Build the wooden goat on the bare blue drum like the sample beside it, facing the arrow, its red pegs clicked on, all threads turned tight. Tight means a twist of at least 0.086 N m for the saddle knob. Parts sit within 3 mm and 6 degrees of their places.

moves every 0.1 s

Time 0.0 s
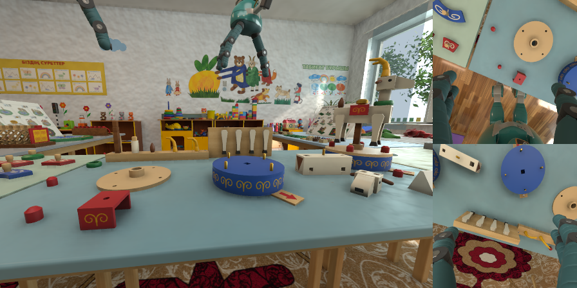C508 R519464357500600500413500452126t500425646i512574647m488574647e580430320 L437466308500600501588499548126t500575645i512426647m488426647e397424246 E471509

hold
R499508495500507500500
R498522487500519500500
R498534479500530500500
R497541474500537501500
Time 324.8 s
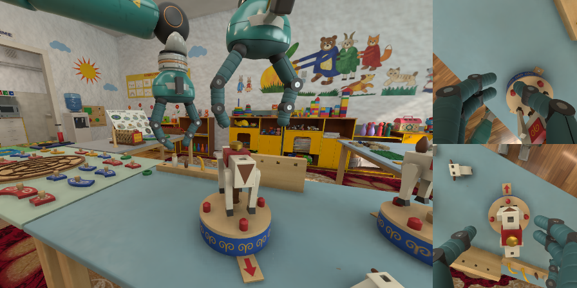C512 R512500308499600501401499489080t500451646i512548647m488548647e581435281 L476514336500600501587499549022t500520645i512481646m488481647e409450299 E506512

L499501501 B510515463
B514521450
R499500501 B517526440
B518528434
B519528431
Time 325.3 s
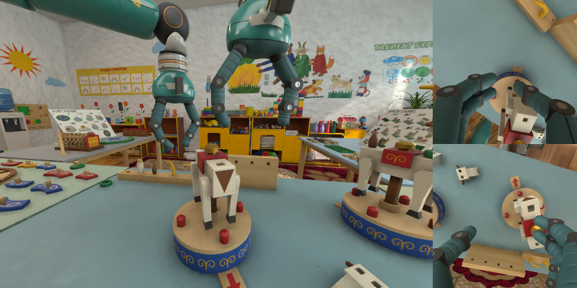C512 R516501313499600500401499490080t500451646i512548647m488548647e585436285 L480516341500600501588499548022t500520645i512481646m488481647e413451302 E506512

B519528432
B517526438
B514522446
B511517458
B507511472
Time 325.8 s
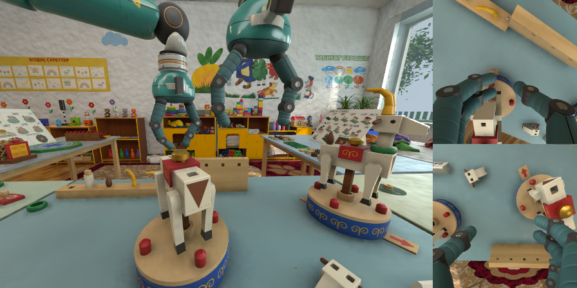C512 R511502312499600500401499489080t500451646i512548647m488548647e581436284 L476516339500600501587499549022t500520645i512481646m488481647e409451302 E506512

B503505487
hold
hold
hold
hold
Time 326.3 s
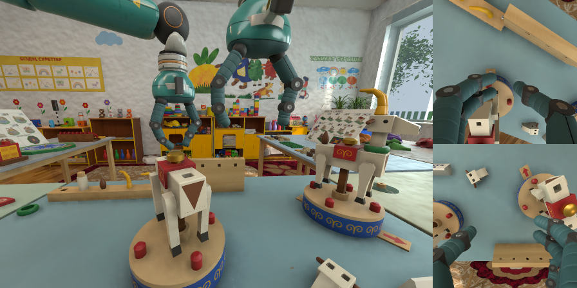C511 R510502311499600500401499487080t500451646i512548647m488548647e581436284 L475516339500600501587499549022t500520645i512481646m488481647e409451302 E506512

E501500
E514505
E538515
E562524
E570527
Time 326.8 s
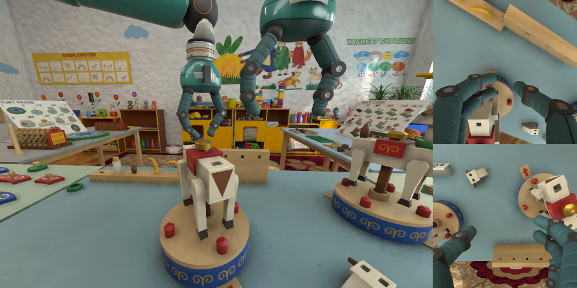C515 R528501309499600500400499500080t500451646i512548647m488548647e594435273 L496515341501600501593499538022t500520645i512481646m488481647e425451313 E516516

E556522
hold
hold
hold
hold
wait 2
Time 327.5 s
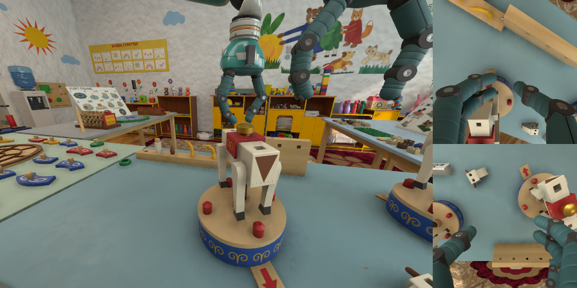C520 R541500301499600501402499521080t500451646i512548647m488548647e598434252 L516514339501600501598499518022t500520645i512481646m488481647e442450326 E525519

R501502499t500501500 L498501501500499500500
R505514491500496500500t500502500i500499500m500499500 L486504510500496500500
R511528482500492500500t500505500i500497500m500497500 L472509520500491500500
R516540475500489500500t500501500i500500499m500500499 L460513528500487500500
R519548470500487500500t500503500i500497500m500497500e523519487 L453515534500485500500
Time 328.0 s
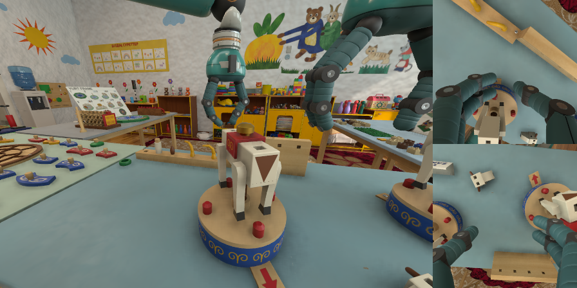C520 R545511294499600501401499511075t500454646i512546647m488546647e605440249 L505518347501600501595499530022t500520645i512481646m488481647e433452326 E525519

R520551468500486500500t500499500i500499500m500499500 L450516536500484500500
R519550467500486500500t500501500i500497500m500497500 L450517535500484500500e473505494
R519549469499487500500t500499500i500499500m500499500 L450518535500484500500
R517546472499488500500t500502500i500497500m500497500 L451520535500484500500
R511539481500492500500t500499500i500501500m500501500 L453523533500485501500
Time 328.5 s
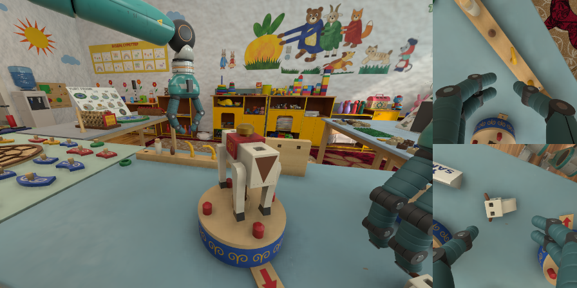C519 R553538277499600500401499483073t500454646i512544647m488544647e614452242 L474527367501600500581499559022t500520645i512481646m488481647e415455321 E525519

R505529492500496499500i500501500m500501500 L459523530501487500500
R502516497t500499500i500501500m500501500 L472525520501491500500
R500505500500500500500 L486524510500495500500
R500500500 L496514503
L499505500
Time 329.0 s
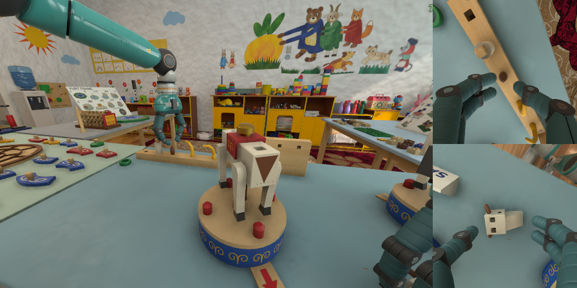C519 R557546278500600500402500480074t500454646i512545647m488545647e617457245 L463539378501600500571499571022t500520645i512481646m488481647e415461323 E525519

hold
L500500500
L501501500
L501508500
L501516499t500498500i500502500m500502500
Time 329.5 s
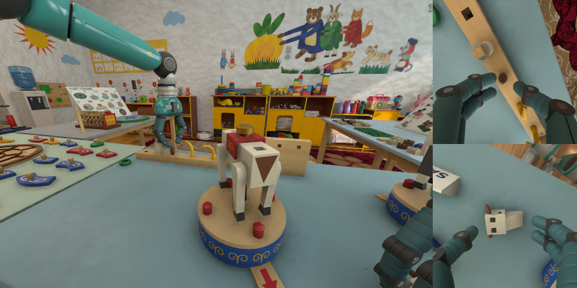C519 R557546278500600500402500480074t500454646i512545647m488545647e617457245 L463542378501600501571499571022t500520645i512481646m488481647e415462323 E525519

L500519499t500497499m500502499
L500517500t500497500m500503500
L500510500501500500500t500496500i500504500m500504500
Lt500496501
Lt500496500i500504500m500504500
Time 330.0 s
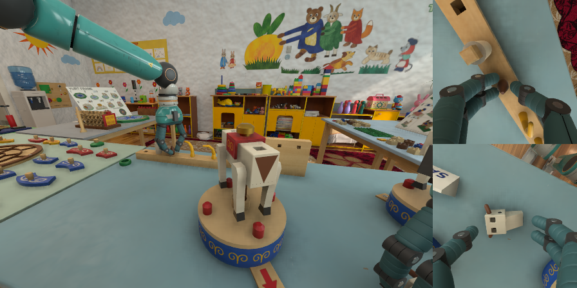C519 R557546278500600500402500480074t500454646i512545647m488545647e617457245 L463548378501600501571499571013t500515646i512485646m488485646e416465324 E525519

Lt500499500i500501500m500501500
Lt500497499i500502500m500503500
Lt500499500i500502500m500502500
Lt500497499
L500498500t500496499i500502499m500502499
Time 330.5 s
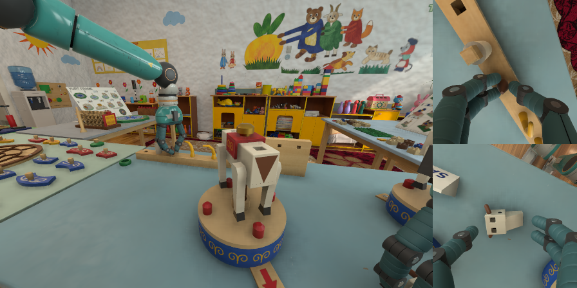C519 R557546278500600500402500480074t500454646i512545647m488545647e617457245 L463548378501600501571499571008t500513645i512487646m488487647e416465324 E525519

L500490500
L501481499500501500500t500496499i500503499m500503499e498489499
L508474490500505500500e497483498
R500500500 L517470479500511500500
L525468469500517500500
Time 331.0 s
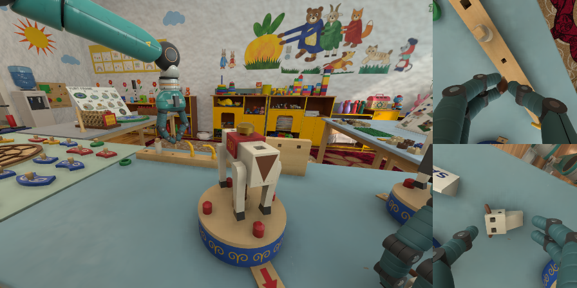C520 R557547275500600500402500482074t500454646i512545647m488545647e617457241 L470535371501600502580498560007t500512645i512487646m488488646e415459322 E525519

L531469461499521500500
L533470457499522501500
L534472456499522500500
L535474455499522500500
L536475455500523500500e515486503
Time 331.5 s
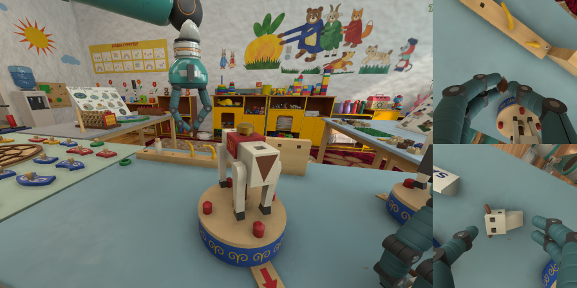C519 R558547271500600500402500480074t500454646i512545647m488545647e619458238 L489520342501600501597499523007t500512645i512487646m488488646e417453316 E525519

L536476455500523500500
L535477455499522500500
L535477456499522500500
L533478458499521500500
L526488466499516500500
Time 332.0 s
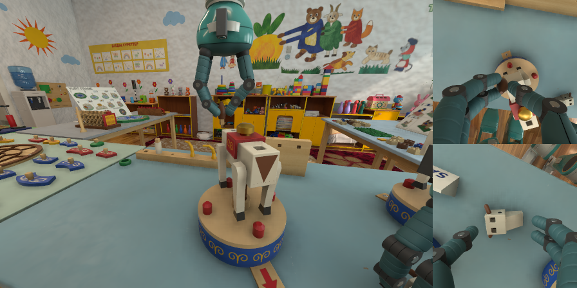C520 R557547275500600500402500482074t500454646i512545647m488545647e617458241 L507507322501600501598500480007t500512645i512487646m488488646e430446324 E525519

L518498478499511500500e518495503
L509502489499506500500
hold
hold
hold
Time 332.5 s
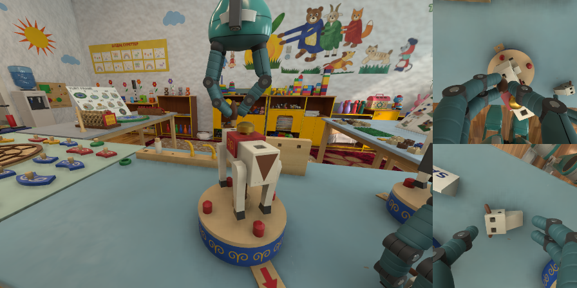C519 R558547271500600500402500480074t500454646i512545647m488545647e619458238 L511508313501600500597500474007t500512645i512487646m488488646e436445319 E525519

L500501501501499501500
L501503500503498502500
L501506500
L501508500
L500509500
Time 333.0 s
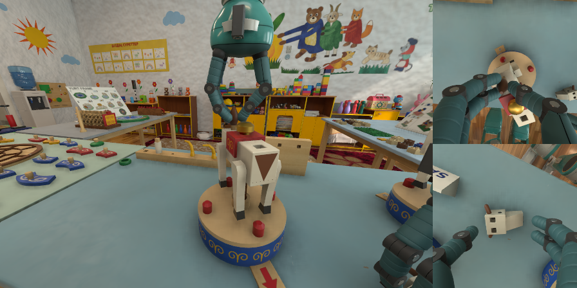C519 R558547271500600500402500480074t500454646i512545647m488545647e619458238 L511511313499600503597502476007t500512645i512487646m488488646e437446320 E525519

L500508500
L500505500
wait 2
Lt500498499i500502499m500502499
Lt500499500i500501500m500501500
Lt500501500i500499500m500499500
Lt500502500i500498500m500497500
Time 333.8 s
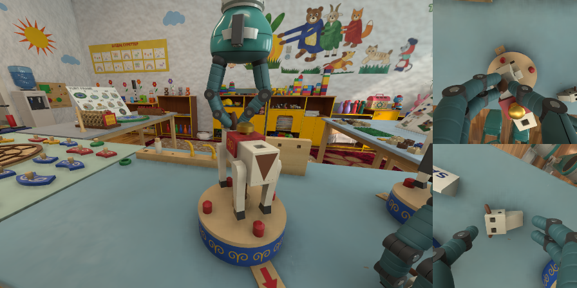C519 R558547271500600500402500480074t500454646i512545647m488545647e619458238 L511513313499600503597502476008t500513645i512486646m488488646e438447320 E525519

Lt500504500i500496500m500496500
Lt500505500i500495500m500495500
Lt500506500m500495500
hold
hold
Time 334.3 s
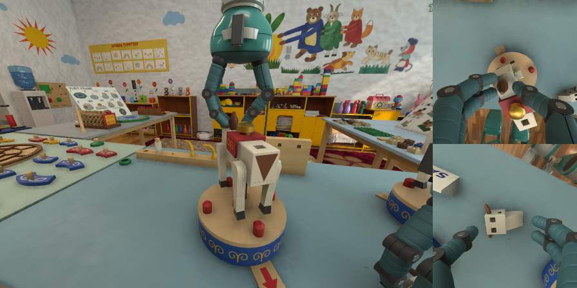C519 R558547271500600500402500480074t500454646i512545647m488545647e619458238 L511513313499600503597502476021t500520645i512481646m488481646e438447320 E525519

hold
L500499500
L500492500
L500484500
L500481500
L498483502500499501500t500504500i500496500m500496500
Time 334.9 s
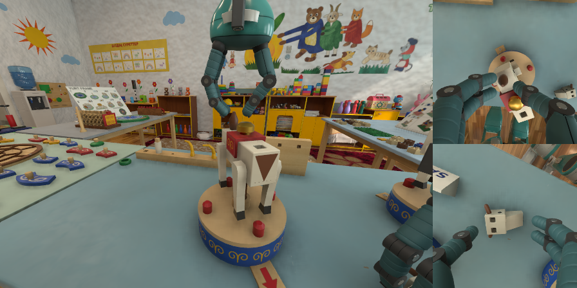C519 R558547271500600500402500480074t500454646i512545647m488545647e619458238 L511507313499600503597502476021t500520645i512481646m488481646e437444319 E525519

L489488511500493501500
L478494523500487500500
L468504534499481499500
L461512541500477499500e465506493
L458515544500475500500e465505491
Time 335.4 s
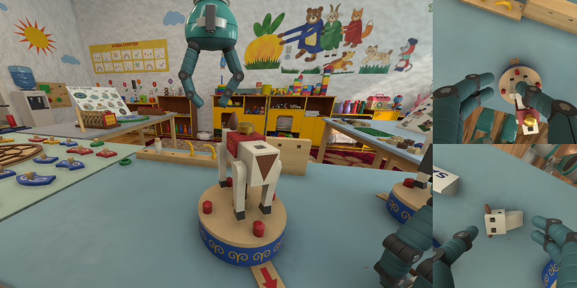C519 R558547271500600500402500480074t500454646i512545647m488545647e619458238 L498506327499600502600501504029t500524645i512477646m488477646e424445317 E525519

L458515544500475500500e471505491
L459516543500475500500
L459515543500475499500
L459516543500475499500
L459519542500475500500
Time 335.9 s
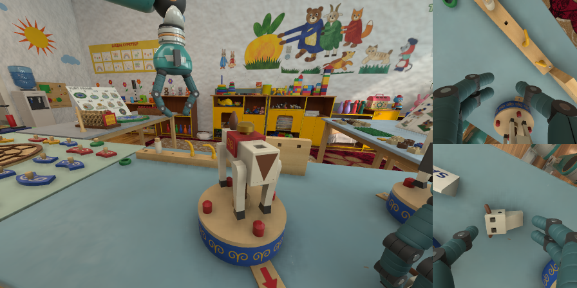C519 R558547271500600500402500480074t500454646i512545647m488545647e619458238 L475515352500600500587500550029t500524645i512477646m488477646e411449313 E525519

L460522541501475500500
L461525540501475500500
L464526538501476500500
L469526534501479500500e506512506
L479526522501486500500e506509505
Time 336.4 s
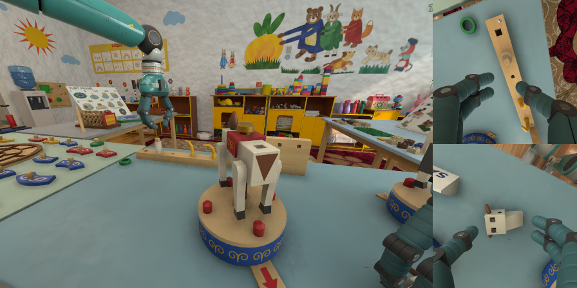C519 R558547271500600500402500480074t500454646i512545647m488545647e619458238 L454528373500600500555500583029t500524645i512477646m488477646e410456314 E525519

L490524510501493500500
L497515503
hold
L501500500500500500500
hold
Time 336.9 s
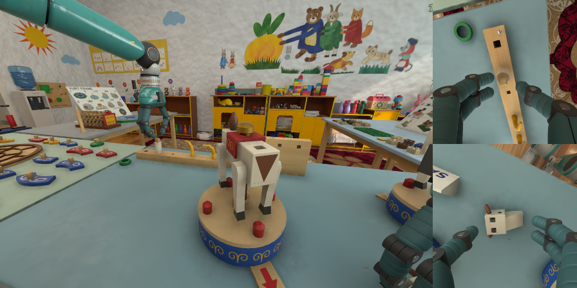C519 R558547271500600500402500480074t500454646i512545647m488545647e619458238 L451535376500600500550500587029t500524645i512477646m488477646e411459315 E525519

hold
L501507500
L501514500
L500516499
L500515499t500498500i500502500m500502500
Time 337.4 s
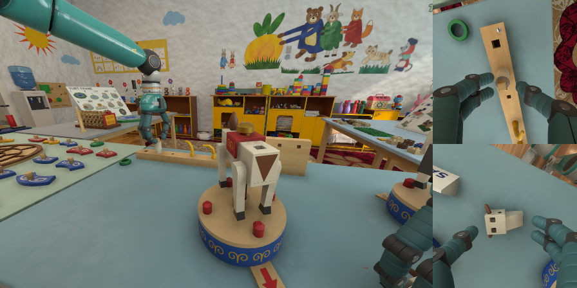C520 R557547275500600500402500482074t500454646i512545647m488545647e617458241 L452540381500600500551500586029t500524645i512477646m488477646e411460321 E525519

L500514500t500497500
L500513500i500503500m500503500
L500508500t500495500i500505500m500504500
L500503500m500504500
Lt500496500i500505500m500504500
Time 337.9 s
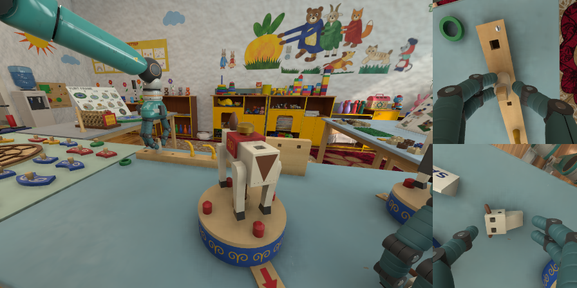C520 R557547275500600500402500482074t500454646i512545647m488545647e617458241 L452545381500600500551500586019t500518645i512482646m488482646e412463322 E525519

Lt500499500i500501500m500501500
Lt500496498i500503499m500503499
L500498500t500495498i500504499m500504499
L500489500t500497499i500502499m500502499
L501478499
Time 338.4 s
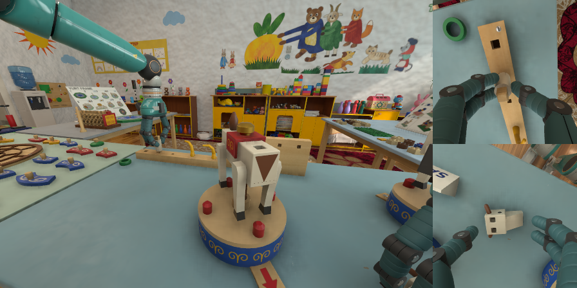C520 R557547275500600500402500482074t500454646i512545647m488545647e617457241 L452541381500600500551500586015t500516645i512484646m488484646e411462321 E525519

L505468494500503500500t500497499i500502499
L510462487500506500500
L516457479500510500500m500502499
L520453474500513500500i500503499
L522451472499513500500
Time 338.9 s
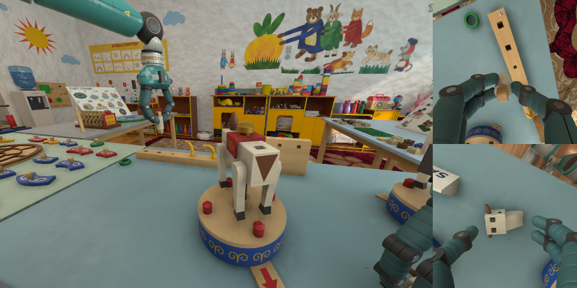C519 R558547271500600500402500480074t500454646i512545647m488545647e619458238 L460519366500600501564499577014t500516645i512484646m488484645e407453312 E525519

L523451471499513500500t500496499m500503500e498479493
L524453469500514500500i500504499
L525457467500514500500
L529466463499514500500t500496499m500504499
L533474458499515500500t500495499
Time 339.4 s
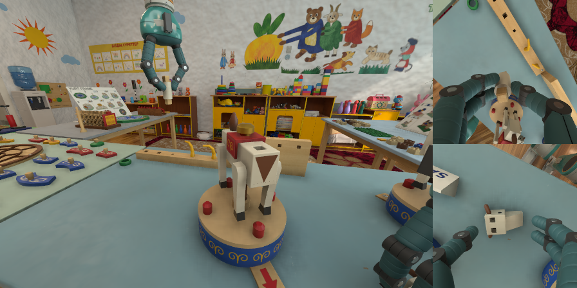C519 R558548271500600500402500480074t500454646i512545647m488545647e619458238 L474496347501600501582499557014t500516645i512485646m488484646e408444309 E525519

L536484455499514500500
L537493453500514500500i500504499e517490505
L537498452500514500500
L537500452499513500500
L537501452499513500500
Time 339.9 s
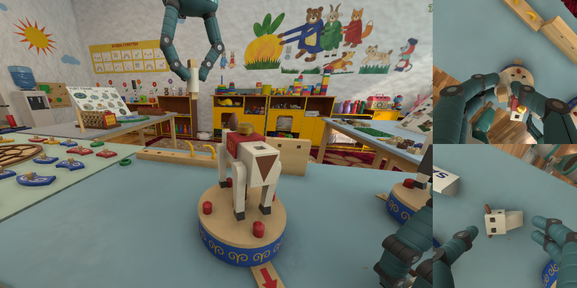C519 R558547271500600500402500480074t500454646i512545647m488545647e619458238 L495493320500600501594500534013t500515645i512485646m488484646e418440313 E525519

L538500453500513499500
L538500452499513499500e540491507
L537501453499513500500e544490505
L533508457500514500500e544495504
L528515463500514499500
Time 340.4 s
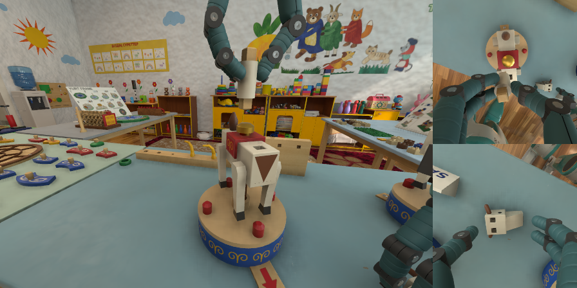C519 R558547271500600500402500480074t500454646i512545647m488545647e618458238 L514496294500600502600500508013t500515645i512485646m488484646e440436316 E525519

L517523479499510499500
L505527494499505500500
L499519501
L499506501500501499500
hold
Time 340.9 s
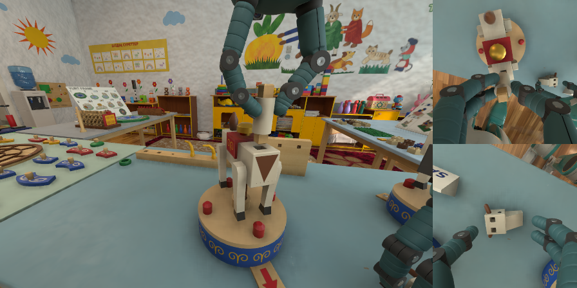C520 R557547275500600500402500482074t500454646i512545647m488545647e617458241 L516504295501600501600499499013t500515645i512485646m488484646e446439323 E525519

hold
L500501501499500500500
L500503501498500499500
L500506501
L500509500
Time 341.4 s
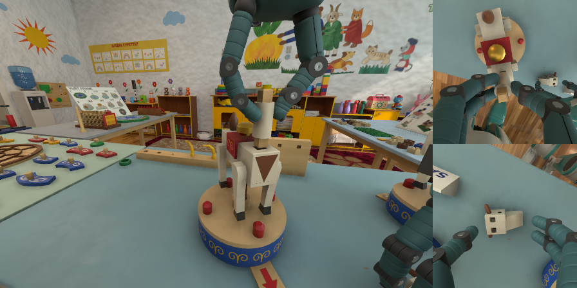C520 R557547275500600500402500482074t500454646i512545647m488545647e617458241 L516506295502600499600498499013t500515645i512485646m488484646e445441324 E525519

L500510500
L500509500
L500506500
hold
hold
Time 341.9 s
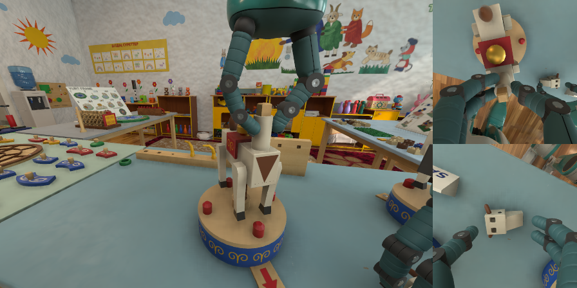C520 R557547275500600500402500482074t500454646i512545647m488545647e617458241 L516509295502600499600498499013t500515645i512485646m488484646e446443325 E525519

hold
Li500503499
Lt500499500i500501500m500501500
Lt500501500i500499500m500499500
Lt500502500i500498500m500498500
Lt500503500i500496500m500496500
Lt500504500i500495500m500495500
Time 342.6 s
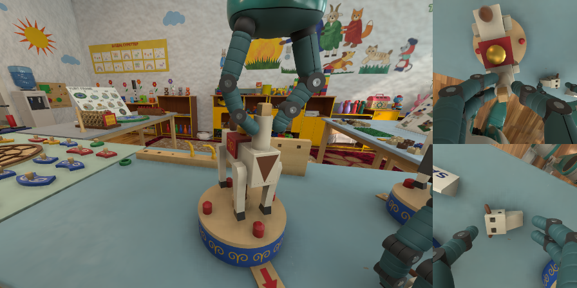C519 R558547271500600500402500480074t500454646i512545647m488545647e619458238 L517510291502600499600498500018t500518645i512483646m488482646e446443319 E525519

Lt500504500i500497500m500497500
Lt500504500i500498500m500498500
hold
Li500499500
L500498500
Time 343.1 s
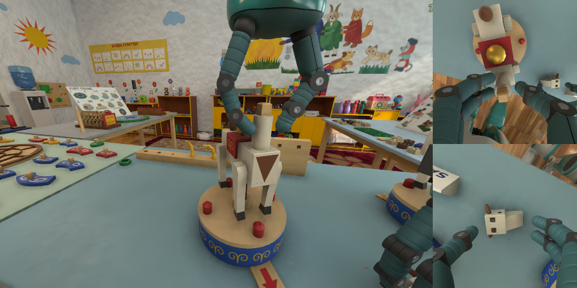C520 R557547275500600500402500482074t500454646i512545647m488545647e617458241 L516509295502600499600498499026t500523646i512479646m488479646e446443325 E525519

L500489500
L500480500
L500477499e498486495
L500480499e498486495
L500488500e500493497
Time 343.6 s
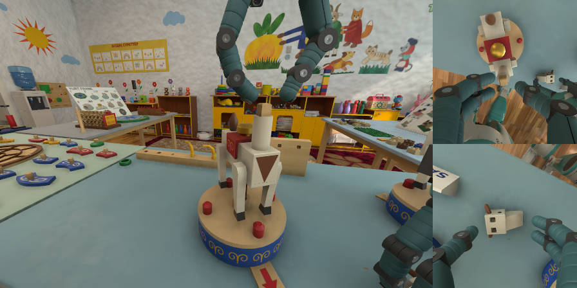C519 R555546275500600500402500480074t500454646i512545647m488545647e615456242 L514498295502600499600498501026t500523646i512479646m488479646e442436321 E525519

hold
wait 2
Li500499500m500499500
Lt500508503i500492503m500492503
Lt500524505i500475505m500475505
Lt500539503i500461503m500459502
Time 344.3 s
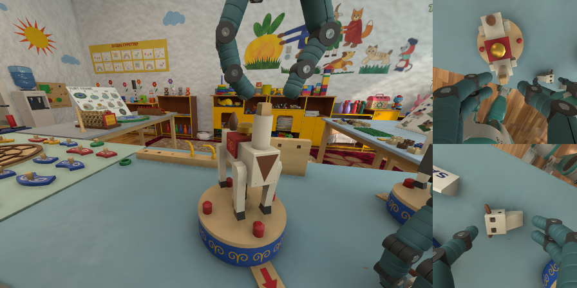C519 R558547271500600500402500480074t500454646i512545647m488545647e619458238 L517499291502600499600498500043t500531648i512471649m488471649e445438317 E525519

Lt500543498i500460499m500458498
Li500468495m500469495
Lt500518495m500483496
hold
Li500497499
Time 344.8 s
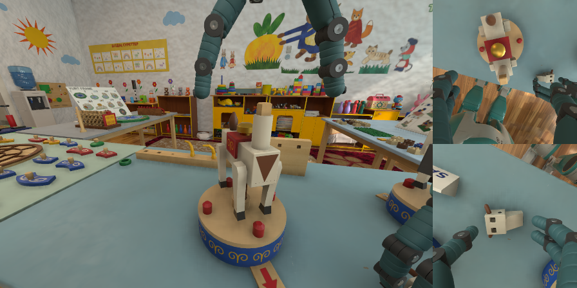C519 R558547271500600500402500480074t500454646i512545647m488545647e619458238 L517499291502600499600498500126t500574646i512427647m488427647e445438317 E525519

L498500502t500497500i500503500m500504500
L487502510500503500500t500487500i500512500m500512500
L476504519500505500500
L468505526500507500500t500490499i500510499m500510499
L465506528500508500500t500493499i500510499m500510499
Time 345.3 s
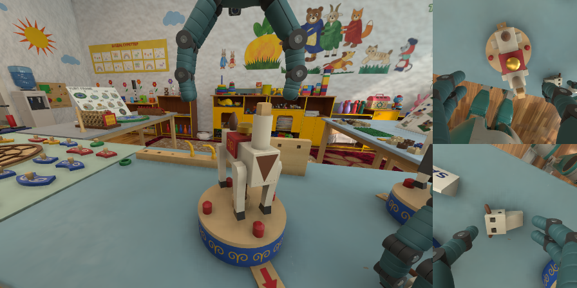C520 R557547275500600500402500482074t500454646i512545647m488545647e617458241 L507500303502600499600498492106t500562646i512439647m488439647e433440323 E525519

L464506529500507500500t500494500i500511500m500511500
L464506529501507500500t500495500i500512500m500512500e460505489
L464506529501508501500t500494500i500512499m500512498e463505488
L464506528500508501500t500493500i500512495m500512494e466506487
L464507528500508500500t500492500i500512489m500513488e468505485
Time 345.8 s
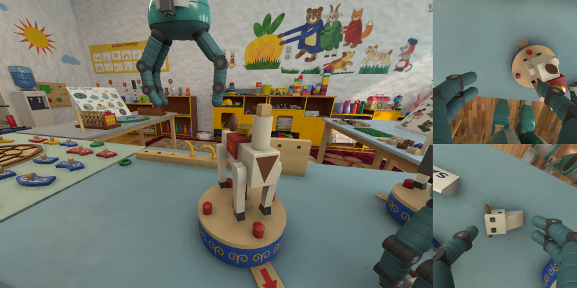C519 R555546275500600500402500480074t500454646i512545647m488545647e615456242 L484503318502600499598498479079t500553646i512456645m488457645e408443315 E525519

L465507529501508500500t500491499i500512485m500512486
L465506529501508500500t500491496i500504493m500504493
L464506529500508501500t500491492i500504494m500503495
L464506529500507501500t500491489
L465508528501507500500t500493491
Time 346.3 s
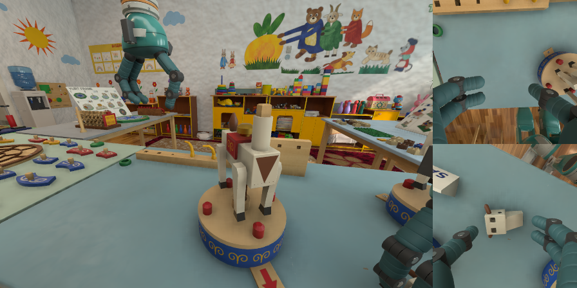C519 R557546278500600500402500480074t500454646i512545647m488545647e617457245 L466507337501600499594499465054t500539638i512468632m488468632e396446309 E525519

L465511528501508500500
L466514528500509501500t500498496
L468519526500508500500t500497496
L470523525501508500500t500499501i500501499m500501499
L471527523501508500500t500500501i500499500m500500499
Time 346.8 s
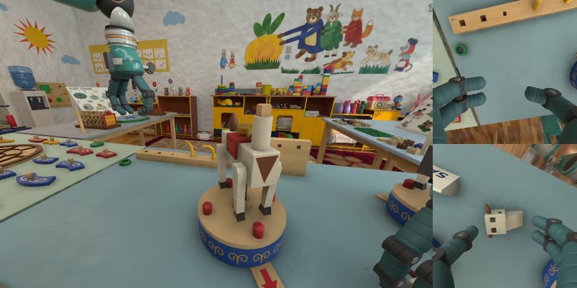C519 R557546278500600500402500480074t500454646i512545647m488545647e617457245 L447516352501600500587499451047t500533631i512469631m488469631e389449304 E525519

L473531521501508500500t500499500i500499500
L475534520501508500500t500499498i500499500m500499500
L477534520501508500500t500499498e504505505
L476534520501508500500e504507506
L476533520501508500500t500500499
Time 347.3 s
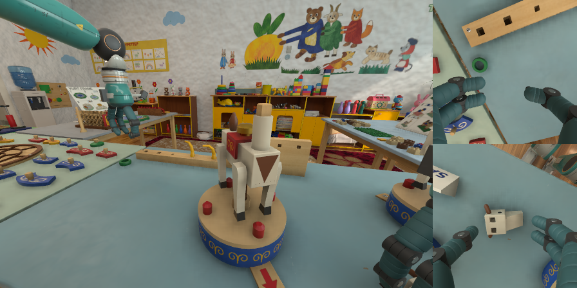C519 R557546278500600500402500480074t500454646i512545647m488545647e617457245 L433534364501600500579500438047t500533630i512468631m488469630e390453306 E525519

L476534519501507501500
L478533518501507500500
L485531512500505500500
L492527506
L497516502501501500500
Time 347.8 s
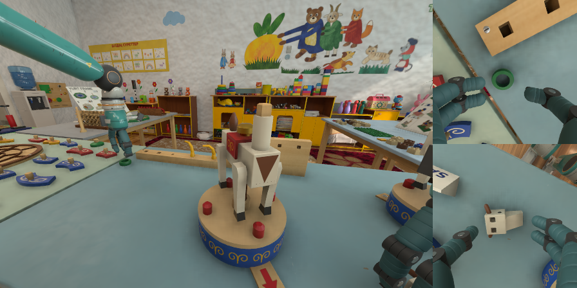C519 R557546278500600500402500480074t500454646i512545647m488545647e617457245 L423552372500600500572500431047t500533629i512468631m488469630e393461310 E525519

hold
hold
hold
hold
L500507500
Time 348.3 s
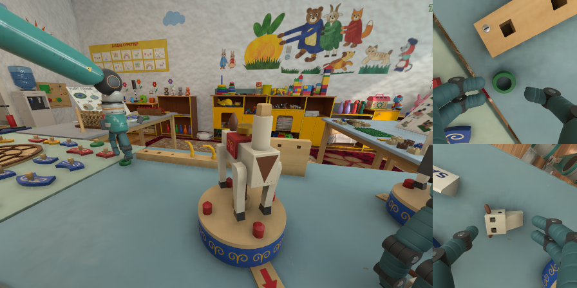C519 R557546278500600500402500480074t500454646i512545647m488545647e617457245 L423553372501600501572500430047t500533629i512468631m488469630e393461310 E525519

L500514499t500498500i500502500m500502500
L500517499t500499501
L500515500t500498500i500503500m500503500
L500509500t500493500i500505500m500505500
Li500505500
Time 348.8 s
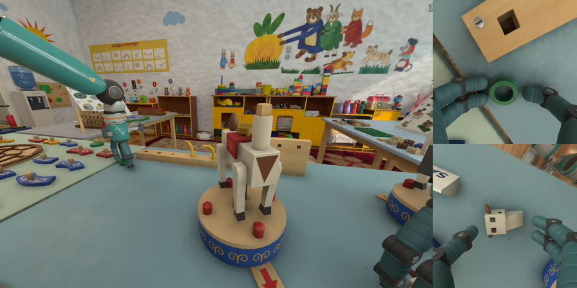C519 R557546278500600500402500480074t500454646i512545647m488545647e617457245 L423560371501600501572500430039t500528630i512472630m488472630e394464312 E525519

Li500505500m500505500
Li500505500m500505500
Lt500498500i500505500
Li500505500m500504500
Lt500503500i500505500m500499500
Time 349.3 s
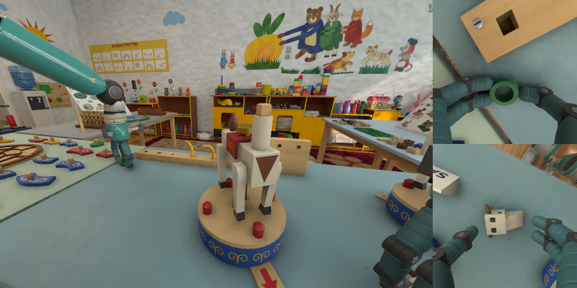C519 R555546275500600500402500480074t500454646i512545647m488545647e615456242 L421560369501600501571500430030t500525630i512478630m488477630e392464309 E525519

Lt500501499i500501500m500501500
Lt500498498i500501499m500502499
L500499500t500497499i500499500
L500490500t500496500i500501500m500503500
L501478500500501500500t500497500
